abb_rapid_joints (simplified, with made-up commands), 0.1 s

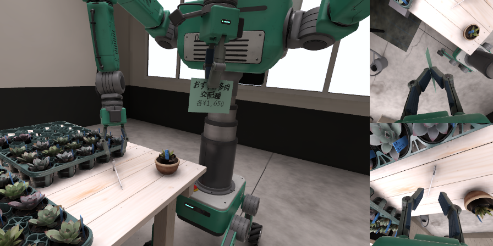R joints 115 0 7 118 -29 13 152, 406 -195 85, 13 23 -97, -86 51 1, 35. L joints 109 30 74 113 -77 -78 35, 430 127 327, 0 0 -100, -71 -71 0, 1. Torso joints 204. Camera 824 300 344, -84 -49 -24, -52 85 7
T_ROB_R: MoveAbsJ [115.0,0.0,7.3,118.1,-29.3,12.7,152.2], v10, fine, tool0;
T_ROB_R: g_MoveTo 34.9;
T_ROB_L: MoveAbsJ [109.4,30.2,74.2,113.4,-77.2,-78.3,34.7], v10, fine, tool0;
T_ROB_L: g_MoveTo 0.8;
Set_torso [204.1];

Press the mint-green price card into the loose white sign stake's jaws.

T_ROB_R: MoveAbsJ [113.8,0.1,7.4,117.5,-26.8,13.5,149.3], v80, fine, tool0;
T_ROB_L: MoveAbsJ [109.5,30.2,74.2,113.4,-77.0,-78.4,34.7], v10, fine, tool0;
T_ROB_L: g_MoveTo 0.0;
Set_torso [202.9];
